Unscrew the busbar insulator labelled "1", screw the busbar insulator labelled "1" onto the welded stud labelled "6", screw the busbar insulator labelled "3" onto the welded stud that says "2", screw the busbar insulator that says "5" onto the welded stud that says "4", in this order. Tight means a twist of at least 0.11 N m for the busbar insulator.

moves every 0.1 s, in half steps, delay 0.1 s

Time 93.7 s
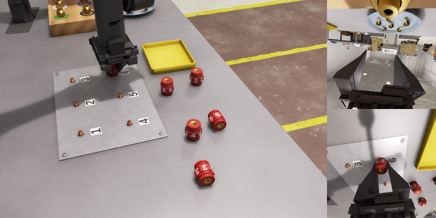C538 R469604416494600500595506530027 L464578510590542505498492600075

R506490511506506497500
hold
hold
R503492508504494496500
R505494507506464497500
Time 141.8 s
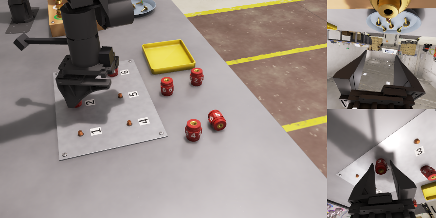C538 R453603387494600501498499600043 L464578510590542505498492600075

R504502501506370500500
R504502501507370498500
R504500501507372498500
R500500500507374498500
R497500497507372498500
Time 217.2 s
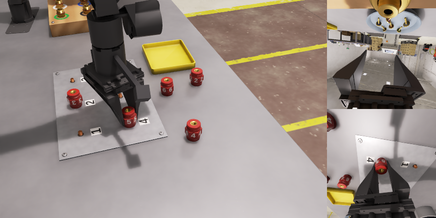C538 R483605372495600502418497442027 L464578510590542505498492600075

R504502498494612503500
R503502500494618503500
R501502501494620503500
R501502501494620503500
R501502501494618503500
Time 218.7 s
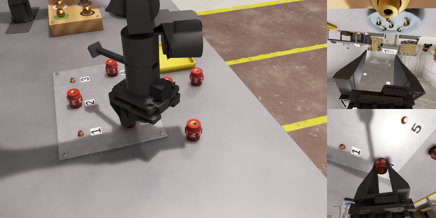C538 R483604371496600502564501577027 L464578510590542505498492600075

R500494506503548500500
R500494506503536500500
R500492506504524498500
hold
hold
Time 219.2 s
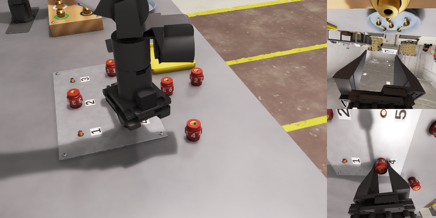C538 R483604371496600502586502552027 L464578510590542505498492600075

R500492506503510500523
hold
hold
R502492504504504498500
R502490504
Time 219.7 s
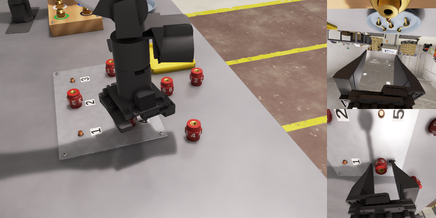C538 R483604372496600502587503549050 L464578510590542505498492600075

R501472501503502497500
R504450498501500496505
R506426497501490490500
R501416496501476484504
R491430495501458479500
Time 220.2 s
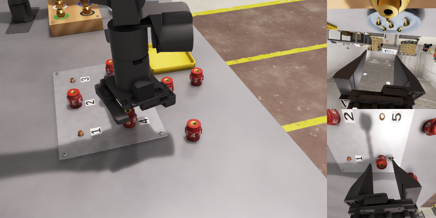C538 R483597372497600503586501551055 L464578510590542505498492600075

R487452493500444473504
R484462494497436470500
R480466498494434468503
R479466499492434468500
R479468497489434468504
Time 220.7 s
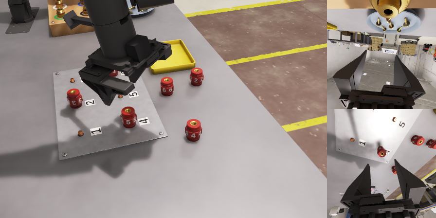C538 R481585370517598505553486583066 L464578510590542505498492600075

R481468494486436468500
R483468492484438467503
R481466494484440467500
R481468497483444468500
R484474499483456474500
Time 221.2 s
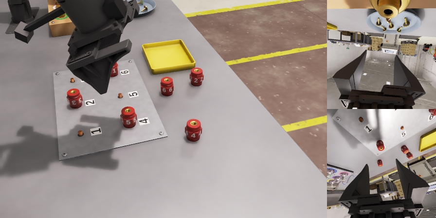C538 R476577369540591511499489599073 L464578510590542505498492600075

R489484500488470481500
R494492500493484490500
hold
R499500499
hold
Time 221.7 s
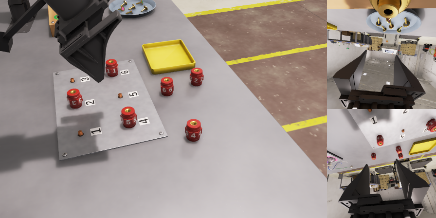C538 R474573369549586513476499597073 L464578510590542505498492600075

hold
hold
hold
hold
hold
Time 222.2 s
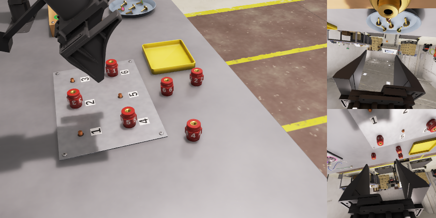C538 R474573369549586513475499597073 L464578510590542505498492600075

hold
hold
hold
hold
hold
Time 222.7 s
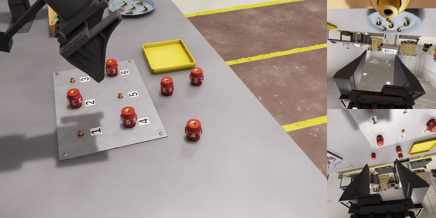C538 R474573369549586513475499597073 L464578510590542505498492600075

done
